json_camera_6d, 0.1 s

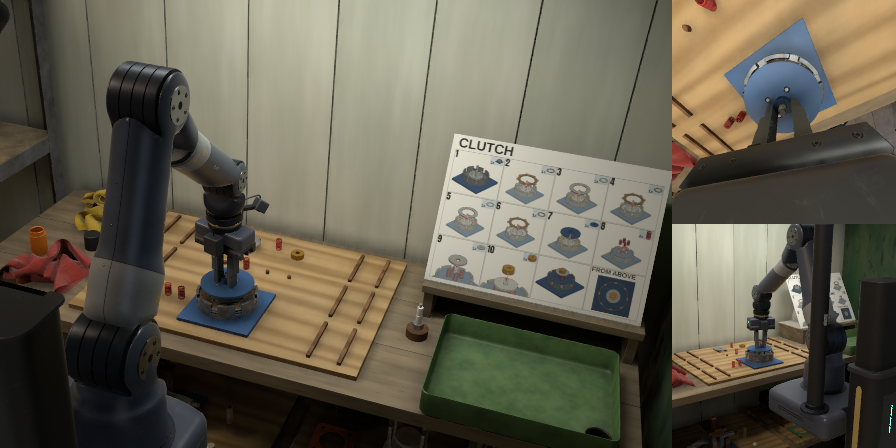R -216 106 1522, -6 86 51, 85 31 -42, 22. Base. Camera 938, 6 -87 -49
{"arm": {"position": [-0.216, 0.106, 1.522], "rotation": [0.520, -0.409, 0.750, 0.852, 0.311, -0.421], "gripper": 0.022}, "base": [0.000, 0.000, 0.000]}

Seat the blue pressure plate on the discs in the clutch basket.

{"arm": {"position": [-0.218, 0.119, 1.528], "rotation": [0.520, -0.411, 0.749, 0.852, 0.312, -0.421], "gripper": 0.018}, "base": [0.000, 0.000, 0.000]}
